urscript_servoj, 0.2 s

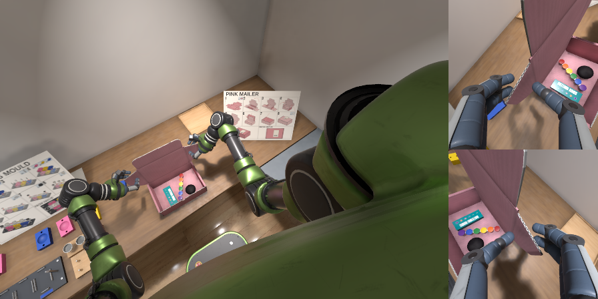R joints 8 8 85 44 -105 13, 574 -143 213, 52 45 -72, 81 -54 24, 29, tips 0 -24 145, 12 23 147, -12 23 146. L joints 9 8 85 44 -105 12, 572 152 212, 53 -45 -72, -80 -54 -25, 29, tips 0 24 146, 12 -23 146, -12 -23 147. Torso joints 833. Base. Camera 91 -34 1022, 42 -26 -87, -52 -85 0
servoj([0.1433, 0.1480, 1.4814, 0.7705, -1.8326, 0.2279]) # right
rq_move(195) # right
set_thumb([0.000, -0.024, 0.145]) # right
set_index([0.012, 0.023, 0.147]) # right
set_middle([-0.012, 0.023, 0.146]) # right
servoj([0.1615, 0.1424, 1.4882, 0.7603, -1.8383, 0.2050]) # left
rq_move(196) # left
set_thumb([0.000, 0.024, 0.146]) # left
set_index([0.012, -0.023, 0.146]) # left
set_middle([-0.012, -0.023, 0.147]) # left
set_torso([0.833])
set_base([0.000, 0.000, 0.0000])

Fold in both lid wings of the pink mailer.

servoj([0.1441, 0.1478, 1.4822, 0.7705, -1.8336, 0.2276]) # right
rq_move(210) # right
set_thumb([0.000, -0.019, 0.145]) # right
set_index([0.012, 0.019, 0.147]) # right
set_middle([-0.012, 0.019, 0.146]) # right
servoj([0.1608, 0.1419, 1.4893, 0.7605, -1.8385, 0.2061]) # left
rq_move(212) # left
set_thumb([0.000, 0.019, 0.146]) # left
set_index([0.012, -0.018, 0.146]) # left
set_middle([-0.012, -0.018, 0.147]) # left
set_base([0.000, 0.000, 0.0001])
